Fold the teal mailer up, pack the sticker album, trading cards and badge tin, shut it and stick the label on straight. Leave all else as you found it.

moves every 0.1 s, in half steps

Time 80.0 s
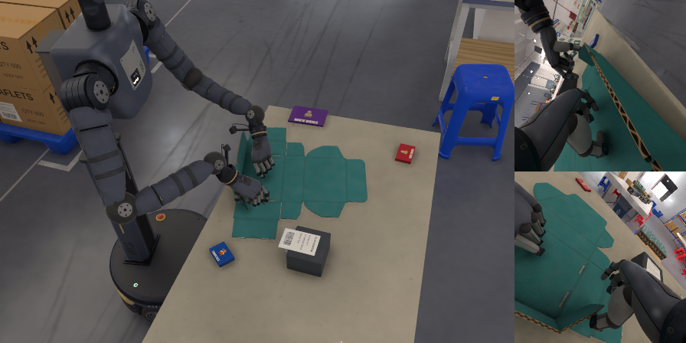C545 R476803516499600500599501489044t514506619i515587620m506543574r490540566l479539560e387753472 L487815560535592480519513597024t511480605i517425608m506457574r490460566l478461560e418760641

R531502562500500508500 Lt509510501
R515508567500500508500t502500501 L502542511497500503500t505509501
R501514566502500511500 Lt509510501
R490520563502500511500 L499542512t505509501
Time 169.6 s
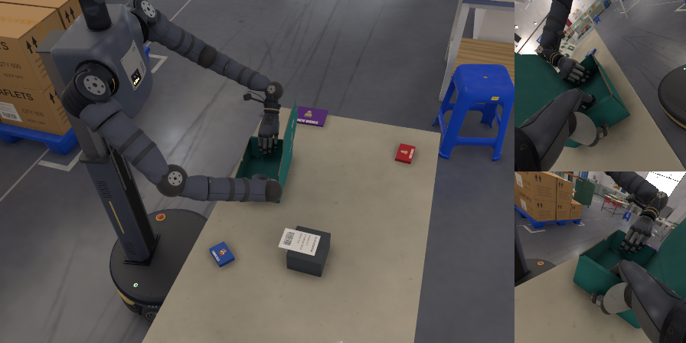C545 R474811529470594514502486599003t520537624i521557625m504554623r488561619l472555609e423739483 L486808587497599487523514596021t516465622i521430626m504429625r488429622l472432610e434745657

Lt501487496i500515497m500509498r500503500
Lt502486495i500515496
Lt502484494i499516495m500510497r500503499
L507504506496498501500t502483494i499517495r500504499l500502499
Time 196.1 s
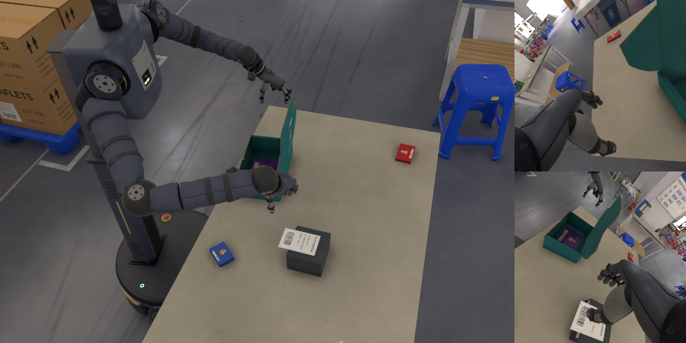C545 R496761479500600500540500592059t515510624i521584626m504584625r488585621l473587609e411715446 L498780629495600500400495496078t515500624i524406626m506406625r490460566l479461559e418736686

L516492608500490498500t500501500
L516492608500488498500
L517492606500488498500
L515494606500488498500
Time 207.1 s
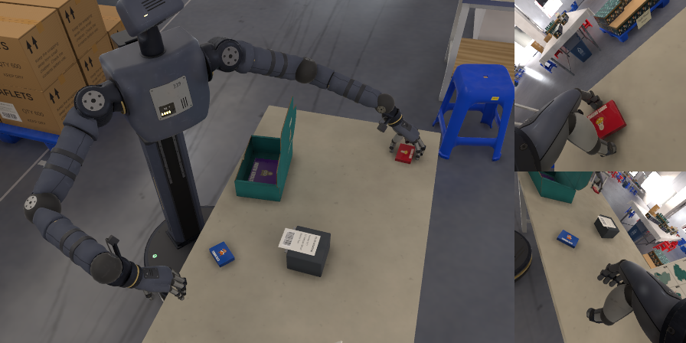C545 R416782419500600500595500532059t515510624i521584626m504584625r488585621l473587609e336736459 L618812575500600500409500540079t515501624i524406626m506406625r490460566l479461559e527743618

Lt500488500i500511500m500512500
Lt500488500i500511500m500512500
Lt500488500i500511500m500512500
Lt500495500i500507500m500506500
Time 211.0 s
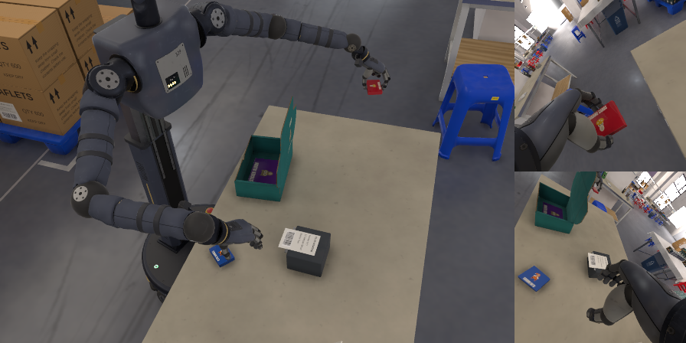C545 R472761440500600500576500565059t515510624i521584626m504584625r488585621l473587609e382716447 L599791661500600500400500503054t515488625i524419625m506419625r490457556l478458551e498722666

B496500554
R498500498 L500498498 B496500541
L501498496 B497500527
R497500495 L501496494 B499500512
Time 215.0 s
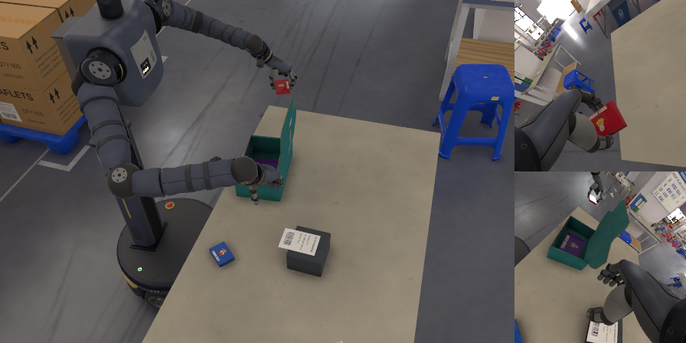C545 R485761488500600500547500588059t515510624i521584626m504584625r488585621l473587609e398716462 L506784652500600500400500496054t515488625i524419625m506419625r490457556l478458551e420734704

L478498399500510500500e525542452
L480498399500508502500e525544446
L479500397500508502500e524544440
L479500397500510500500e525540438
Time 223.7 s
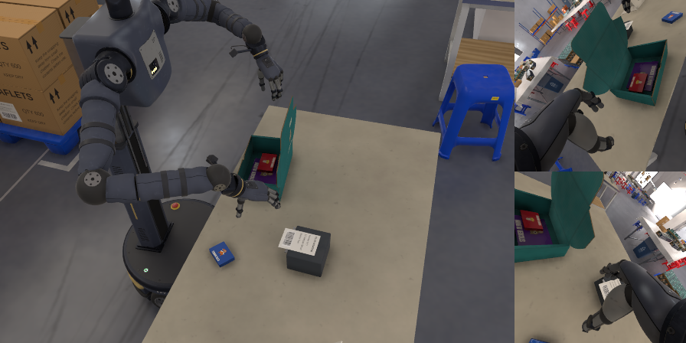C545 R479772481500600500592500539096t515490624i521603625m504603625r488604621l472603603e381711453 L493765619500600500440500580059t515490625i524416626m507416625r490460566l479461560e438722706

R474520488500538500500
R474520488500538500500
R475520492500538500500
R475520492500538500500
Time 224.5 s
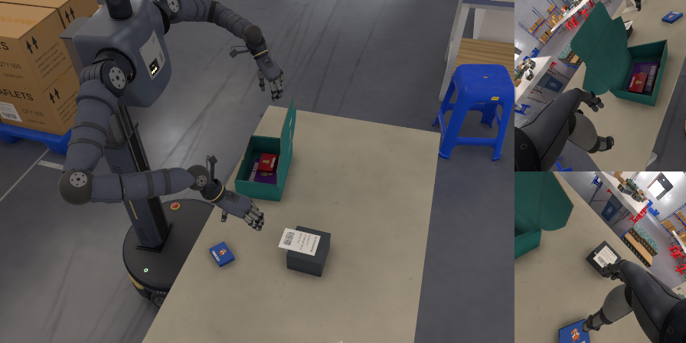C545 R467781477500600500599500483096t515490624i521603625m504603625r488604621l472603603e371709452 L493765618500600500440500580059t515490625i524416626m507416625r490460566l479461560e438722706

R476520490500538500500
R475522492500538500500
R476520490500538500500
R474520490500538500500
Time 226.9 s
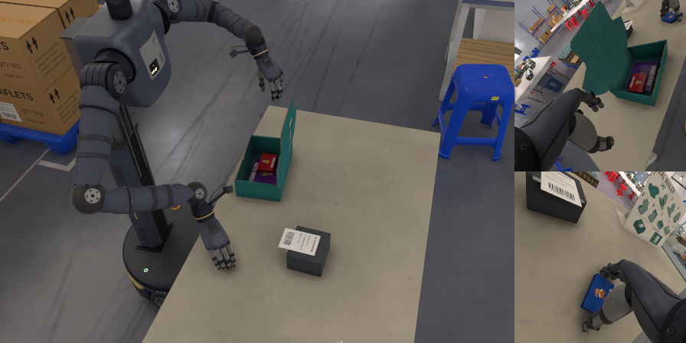C545 R450812471500600500551500414096t515490624i521603625m504603625r488604621l472603603e369731463 L493765618500600500440500580059t515490625i524416626m507416625r490460566l479461560e438722706

hold
Rt500507501i500494501m500496500r500495500l500497502
Rt500515501i500486501m500488500r500488500l500491504
Ri500487500m500488500r500488500l500491504
Rt500511500i500490500m500488500r500488500l500493503
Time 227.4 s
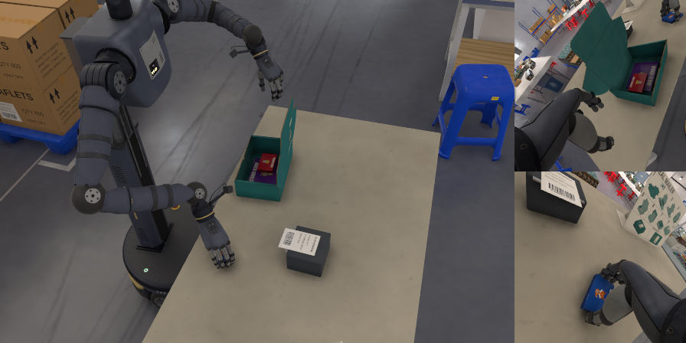C545 R451812470500600500551500414075t515502625i521591626m504593625r488594621l472595607e369731463 L493765618500600500440500580059t515490625i524416626m507416625r490460566l479461560e438722706

Rt500499500i500503500m500501500r500495500l500495502
Rt501503500i500501500m500502500
Rt500509501i500498500m500501500
Rt500511501i500496500m500498500r500498500
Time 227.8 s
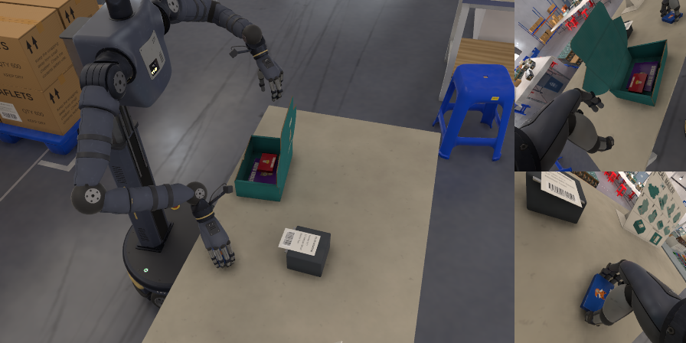C545 R451812470500600500551500414073t516504625i521591626m504592625r488590621l472590609e369731463 L493765618500600500440500580059t515490625i524416626m507416625r490460566l479461560e438722706

Rt500511500i500494500m500496500
Rl500498501
hold
hold
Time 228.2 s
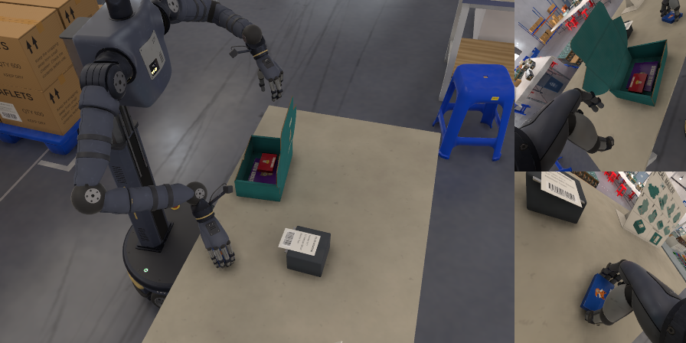C545 R451812470500600500551500414071t516505625i521591625m504591625r488590621l472589609e369731463 L493765618500600500440500580059t515490625i524416626m507416625r490460566l479461560e438722706

hold
R500478500
R500452500500498500500
R500428500500492500500e497448470
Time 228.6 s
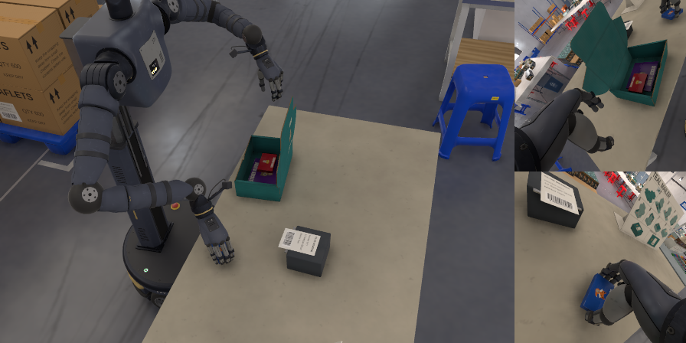C545 R451805470500600500552500414071t516505625i521591625m504591625r488590621l472588609e368728461 L493765618500600500440500580059t515490625i524416626m507416625r490460566l479461560e438722706

R502414502500486500500
R508408518500480502500
R515414540500476502500
R526440567500476500500
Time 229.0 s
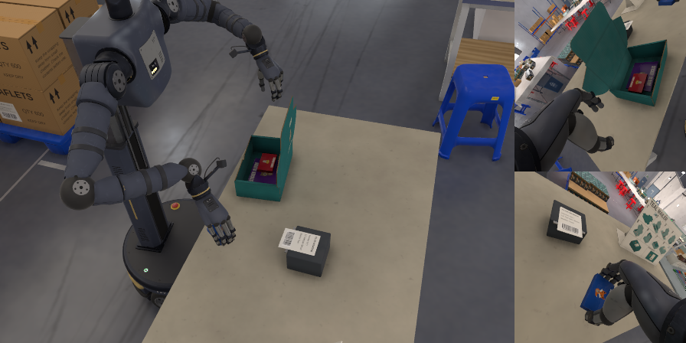C545 R452788475500600499563500422071t516505625i521591625m504591625r488590621l472588609e368718456 L493765618500600500440500580059t515490625i524416626m507416625r490460566l479461560e438722706

R538468587502476500500
R541488598502476500500
R543496600500476500500
R542500602500476500500e558560540
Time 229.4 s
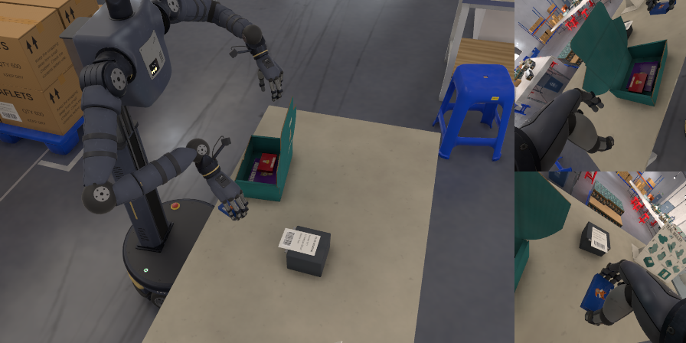C545 R461784494500600500576500434071t516505625i521591625m504591625r488590621l472588609e377730462 L493765618500600500440500580059t515490625i524416626m507416625r490460566l479461560e438722706

R540500602500476500500
R541500600500476500500
R541500600500476500500
R543500600502476498500
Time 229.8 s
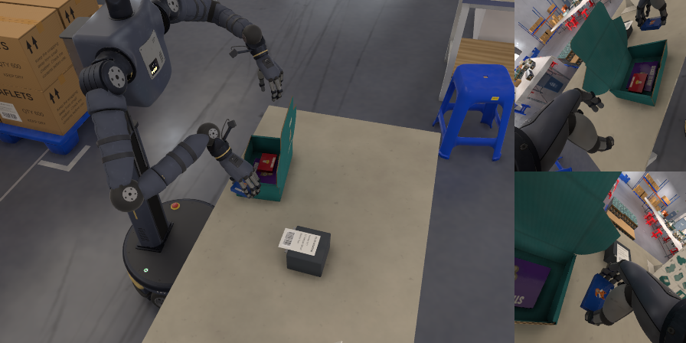C545 R471784519500600500587500451071t516505625i521591625m504591625r488590621l472588609e391741472 L493765618500600500440500580059t515490625i524416626m507416625r490460566l479461560e438722706

R541500600502474498500e564530552
R541500600500474500500e566524552
R541500598500476500500e565522558
R538508595500476500500e556518558
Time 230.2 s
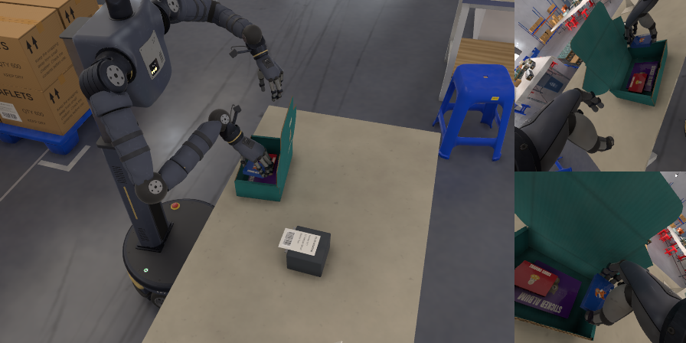C545 R480784541500600500595500468071t516505625i521591625m504591625r488590621l472588609e405747484 L493765618500600500440500580059t515490625i524416626m507416625r490460566l479461560e438722706

R534516586500478500500e546514552
R521512552502486498500
hold
hold
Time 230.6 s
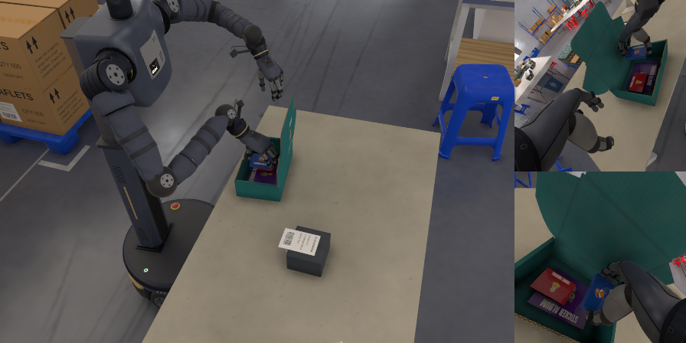C545 R484786550500600500597500477071t516505625i521591625m504591625r488590621l472588609e411749491 L493765618500600500440500580059t515490625i524416626m507416625r490460566l479461560e438722706

R498498498
R500504500
R500528500t498510500
R500556500
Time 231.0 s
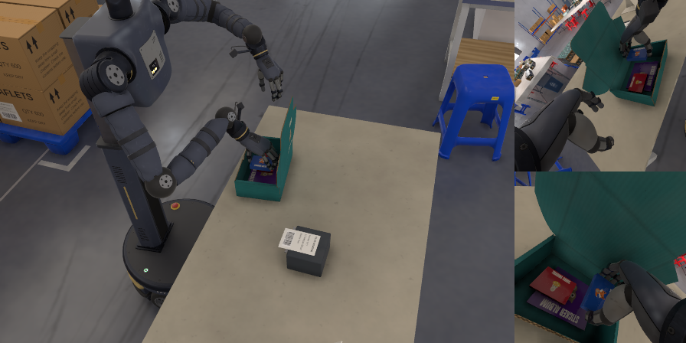C545 R484790550500600500597500477071t515505625i521590625m504591625r488590621l472588609e410749491 L493765618500600500440500580059t515490625i524416626m507416625r490460566l479461560e438722706

R500570500
R500568498498498500500
R500554500e492506506
R500542500e497504503
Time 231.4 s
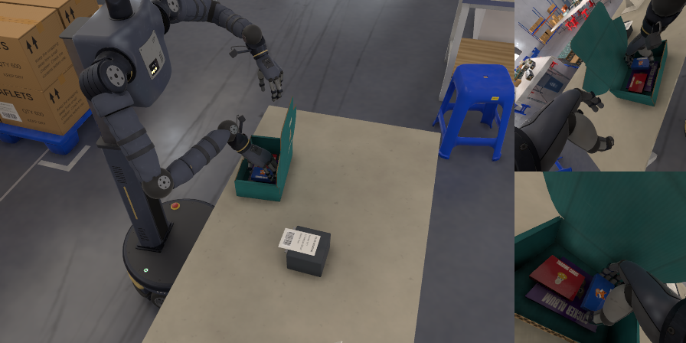C545 R484803550500600500597500478071t515505625i521590625m504591625r488590621l472588609e407752493 L493765618500600500440500580059t515490625i524416626m507416625r490460566l479461560e438722706

R500534500t501510500
R498530500
R500516500 L500498500
hold
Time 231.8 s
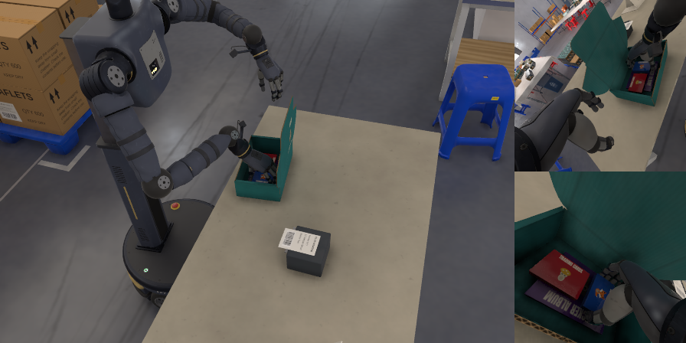C545 R484809550500600500597500477071t516505625i521590625m504591625r488590621l472588609e406753494 L493765618500600500440500580059t515490625i524416626m507416625r490460566l479461560e438722706

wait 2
Rt500505500i500497500m500499500r500499500
Rt499500500i500499500m500499500r500499500
Rt500499500i500502500m500502500r500502500l500501500
Rt500498500i500503500m500503500r500503500l500503499
Rt500497500i500504500m500505500r500505500l500504499
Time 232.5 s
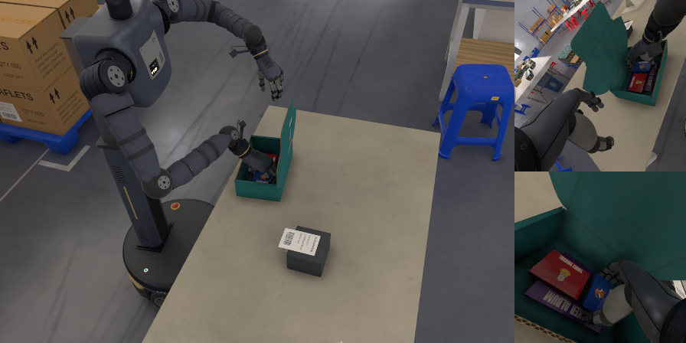C545 R484808550500600500597500477076t515502625i521593625m504593626r488592621l472590609e406753494 L493765618500600500440500580059t515490625i524416626m507416625r490460566l479461560e438722706

Rt500495500i500504500r500505500l500507497
Rl500506498
Rl500506498
R500492500
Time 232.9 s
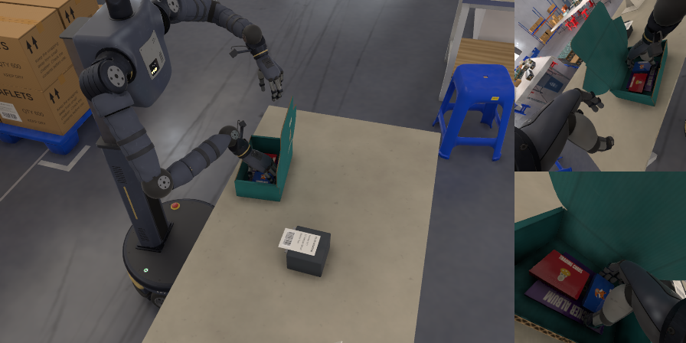C545 R484808550500600500597500477084t515498624i521596625m504596625r488597621l472596607e406753494 L493765618500600500440500580059t515490625i524416626m507416625r490460566l479461560e438722706

R500474500
R500450500
R500428500
R500412500e520480484
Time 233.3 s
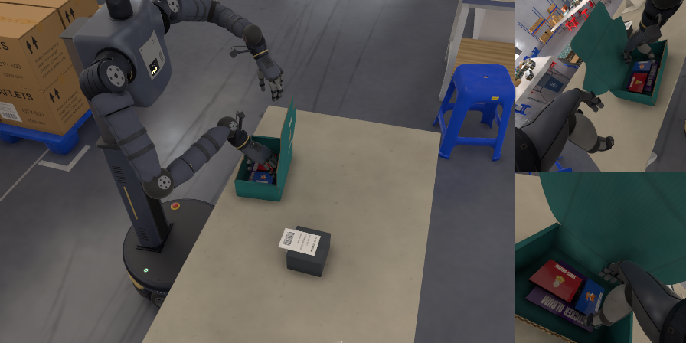C545 R484796550500600500597500477084t515498624i521596625m504596625r488597621l473595607e408752493 L493765618500600500440500580059t515490625i524416626m507416625r490460566l479461560e438722706

R500404500e528478486
R500424500e522484493
R500464500e511492498
hold
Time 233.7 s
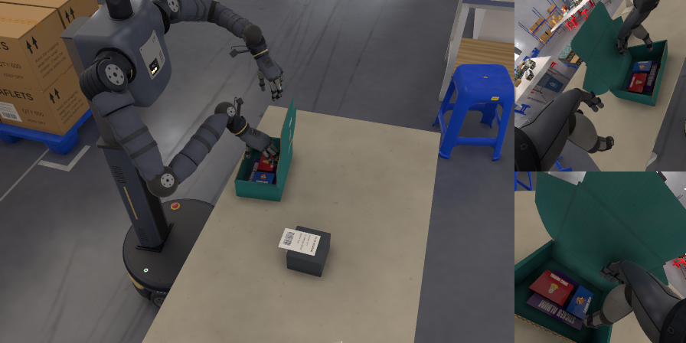C545 R484783550500600500597500477084t515498624i521596625m504596625r488597621l473595607e412748491 L493765618500600500440500580059t515490625i524416626m507416625r490460566l479461560e438722706

hold
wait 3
Lt500503500i500497500m500499500r500500501
Lt500509501i499493501m499493501r500501513l501501504
Lt500514500i498484500m498485501r498489539l501499526
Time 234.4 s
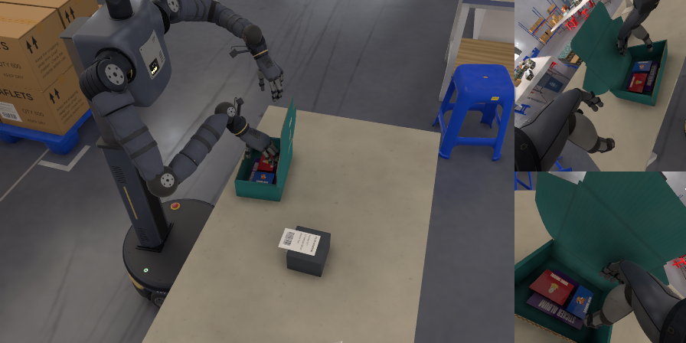C545 R484784550500600500597500477084t515498624i521596625m504596625r488597621l473595607e412748491 L493765618500600500440500580070t515496625i524410626m506412626r490461574l479462562e438722706

Lt500514499i497485499m498484500r495457553l497476546
Lt500512498m498485499r496433540l491442540
Lt500509498i499496499r499444517l492441519
Lt500506499i500498500r502475501l497460497
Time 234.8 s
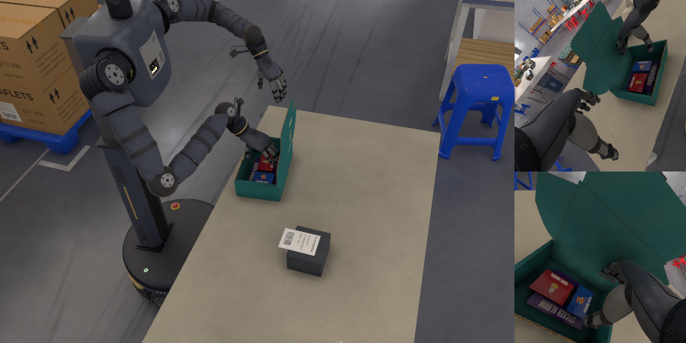C545 R484784550500600500597500477084t515498624i521596625m504596625r488597621l473595607e412748491 L493765618500600500440500580096t515510623i521397625m504395625r486398623l472407608e438722706

Li500498500r502491498l500484493
Li500497499l500492496
Ll500494497
R498494498t500504500i500496500m500496500r500495500l500496502 L502498498500502500500t500496501i500504501m500504500r500504500l500506503
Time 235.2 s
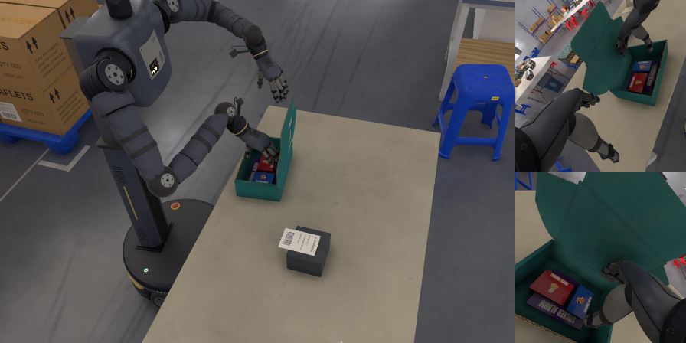C545 R484784550500600500597500477084t515498624i521596625m504596625r488597621l473595607e412748491 L493765618500600500440500580096t515512623i521396625m504394625r488393621l472397603e438722706

R495474487500492500500t500512500i500488500m500488500r500488500l500488502 L511494488500512498500t500488502i500512501m500512500r500512500l500509504
R494454474500484500500i500488500r500488500 L519490478500524498500t500484501i500510500m500512500r500512500l500509504
R496456474498474500500t499511500i500488500m500488500r500488500l500489501 L519490478501532496500t500487500i500507499m500512500r500512500l500509503
R498470481496466501500t499510500i500488500m500488500r500488500 L514492483503536495500t500491500i500507499m500512500r500512500l500512502
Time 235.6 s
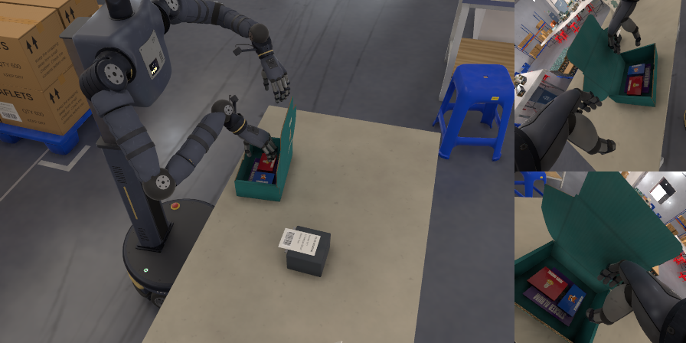C545 R483776546500600499599500489060t515509625i521584625m504584626r488584621l473583609e411744485 L496763615502600501453500588074t515497625i521408626m504407625r488406621l472408608e442723702

R497476487496462501500t500510500i500495500m500495500r500495500l500495500 L511494488503538495500t500488500i500510500m500512500r500512500l500515501
R496476489496462501500t500503500i500495500m500494500r500495500l500496500 L510494490501538496500t500487500i500511500m500512500r500512500
R496476489496462499500t500503500i500497500 L510492490501538496500i500511500m500511500r500511500l500503500
R497476487498462500500t500501500i500498500m500498500 L511494488501538494500t500498500i500505500m500505500r500505500l500501500
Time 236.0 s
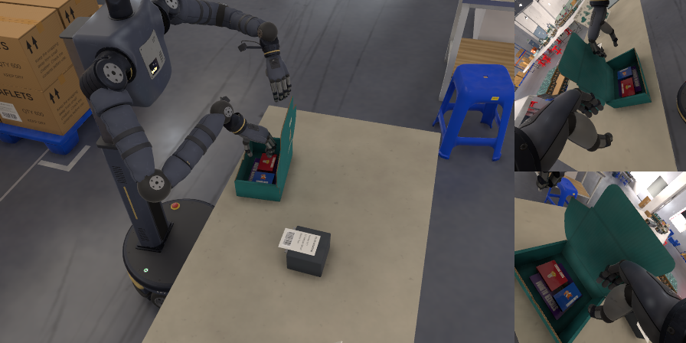C545 R482771543501600495598500521043t515517625i521575625m504575626r488576622l473577609e410737477 L499762612506600501484500599046t515483625i521422626m504423625r488423622l472422609e447724698

R497476485498462500500t500507499i500496499m500498499 L511494486501538494500t500498500i500505500m500504500r500504500
R497476487496462499500t500501500i500499500m500499500 L511494488501538494500t500500499i500502500m500501500
R496476489496462499500t500501500m500500499 L511494488499538496500t500494499i500504499m500502499
R496476489496462499500i500501500m500501500e497460469 L510494490499538496500t500499500i500502500m500501500
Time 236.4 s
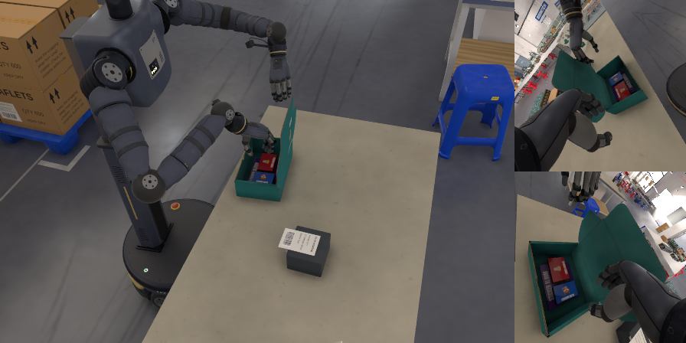C545 R482765540503600493588500548039t515520624i521574625m504574625r488575622l473577609e409730470 L502761609510599499512500599040t515481624i521426625m504425625r488425622l472423609e452725693

R497476487498462500500 L510494490499538494500t500495500i500504500m500502500
R495478485498462498500 L511494488499538494500t500499500i500501500m500500501
R497478485498462498500 L511494488499538496500t500501500i500499500
R497478485497462497500 L511494488499538496500m500499500
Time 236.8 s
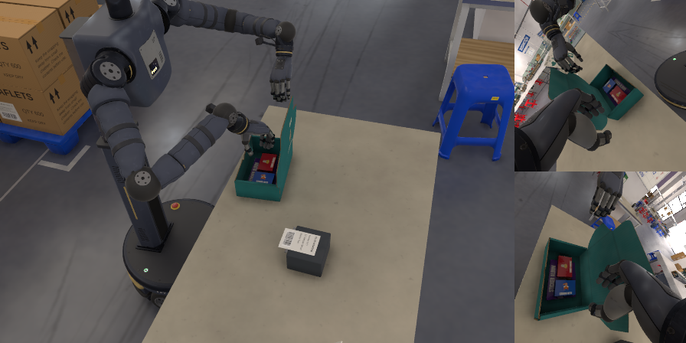C545 R481760537507599492571500571040t515520624i521574625m504575625r488575622l473577609e408722464 L504759606513599495540500592038t515480624i521427625m504426626r488425622l472423609e458725687

R497478485497462497500 L512494491499538496500
R497478485497462497500 L512494491499536496500
R500478484498462498500 L511494488497536495500
R500480482498462498500 L511494488497538495500
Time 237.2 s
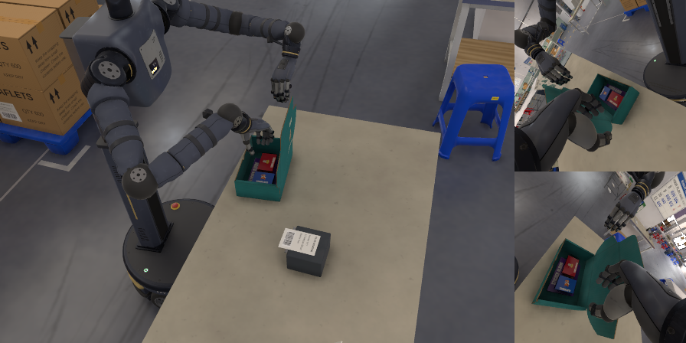C545 R481756533511599493548501588040t515520624i521574625m504575625r488575622l473577609e408717462 L507758604514598489564499577040t515481624i521426625m504425625r488425622l472423609e463724680

R500482482498462498500 L512494491497538495500
R503482480499462496500 L512494491497538495500
R503484478499462496500 L513494489497538497500
R505486479498462498500 L513494489497538497500
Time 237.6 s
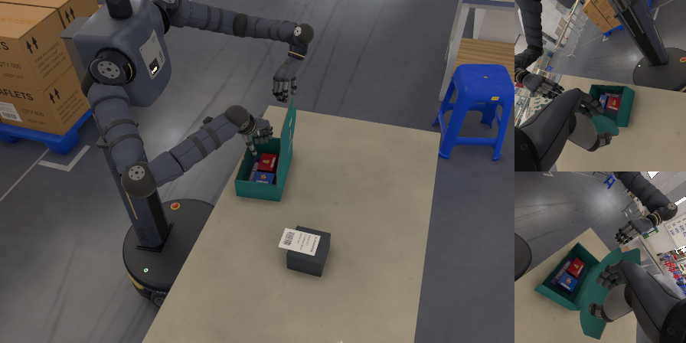C545 R481752529516599496521501598040t515520624i521574625m504575625r488575622l473577609e408714461 L510757601513598482583499555040t515481624i521426625m504425625r488425622l472423609e469723673

R507490477498462498500 L510494490497538497500
R508492475499462496500 L512494491497538497500
R510496476499462496500 L513494489495538497500e524478467
R512500476499460496500 L511494488495534497500e524468475
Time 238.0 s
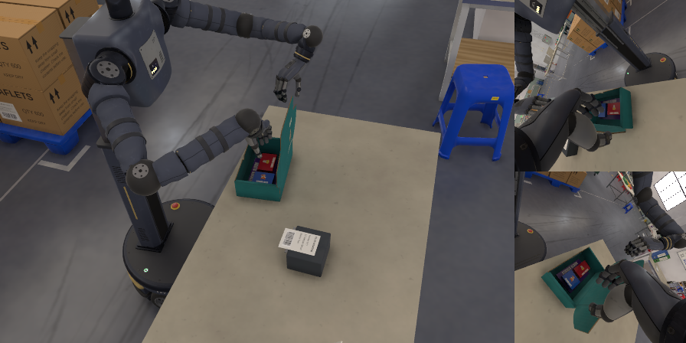C545 R483751524519598500496501600040t515520624i521574625m504575625r488575622l473577609e411714462 L512756599510597476595499532040t515481624i521426625m504425625r488425622l472423609e474719665

R514502476499460496500 L507496495498520498500e517474488
R513504478499462496500 L502498498500508500500
R513506478501462496500
R513508478501462496500
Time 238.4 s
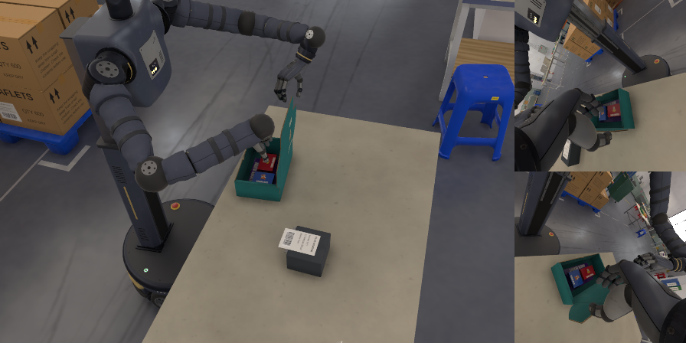C545 R486752519521598507464501593040t515520624i521574625m504575625r488575622l473577609e417714465 L513755598508596474597498523040t515481624i521426625m504425625r488425622l472423609e476716663

R516508477501462496500
R515510479501462496500
R515510479501462496500
R515508479500462498500
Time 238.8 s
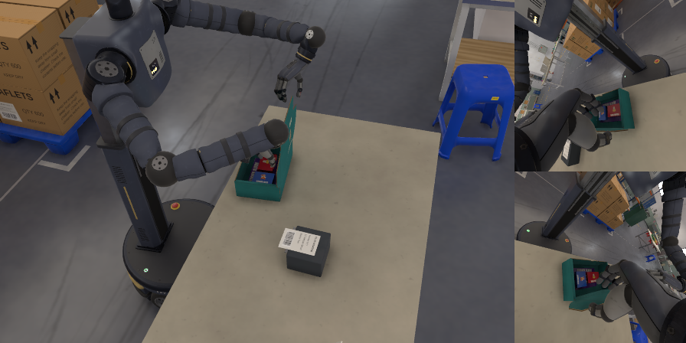C545 R490754515520597515439501579040t515520624i521574625m504575625r488575622l473577609e423714469 L513755598508596474597498523040t515481624i521426625m504425625r488425622l472423609e476716663

R515508479500462498500
R515508481501466496500
R507506487500478498500
R501500494
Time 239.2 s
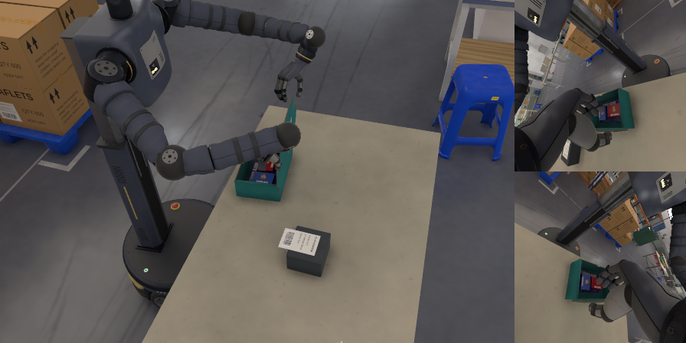C545 R492755511518596520424501565040t515520624i521574625m504575625r488575622l473577609e429712473 L513755598508596474597498523040t515481624i521426625m504425625r488425622l472423609e476716663

hold
hold
R503516505t500504500i500497500m500496500r500496500l500497500 L501516496t500496500i500504500m500504500r500504500l500504500
R506532508t500505500i500496500r500495500l500496500e503506507 L504532493t500495500i500505500m500505500r500505500l500505500
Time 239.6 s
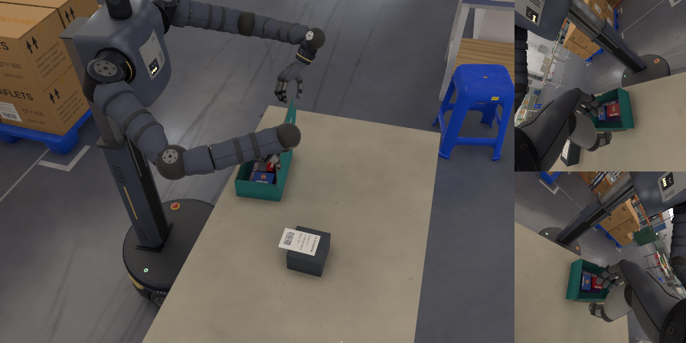C545 R492757512518596519424502565037t515521624i521573625m504573625r488573622l473575609e429713474 L513757598508596474597498523037t515479624i521428625m504427625r488427622l472425609e476717663

R508538508t500504500m500495500l500496500 L504538491
R509536506t500504499i500499500m500499500 L504536491t500495499m500501499
R505538507t501510498i499496500m500498500r500499500 L502536490t500499500m500501500
R505534507t500503499i499500500m500499500 L502534490t500496499i500503499m500502499r500506500l500506500
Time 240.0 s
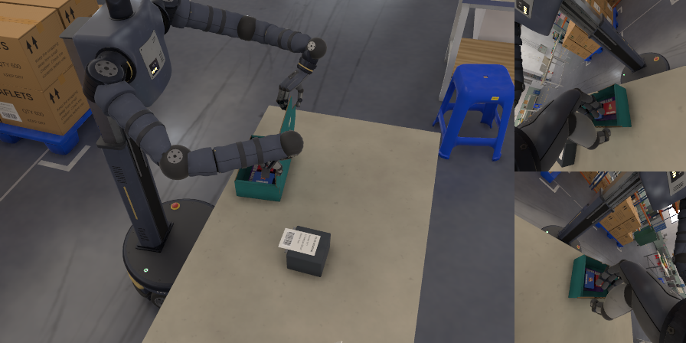C545 R494765513518596519424501565026t515529623i521569625m504570625r488570622l473572609e431715476 L514765596508596474597499523029t515475624i521431625m504430625r488430622l472428609e475719660

R503520505t501507499i500496500m500498500 L501520494t500495499i500504499r499500500l501500500
R502506502t499495501i500501500m500500501 L500506498t500501500i500499500m500500501l500499500
Lt500503501m500499501r500497500
Rt499499501i500497500m500496500r500496500l500496500 Lt500500502i500502501m500503501r500505500l500505500
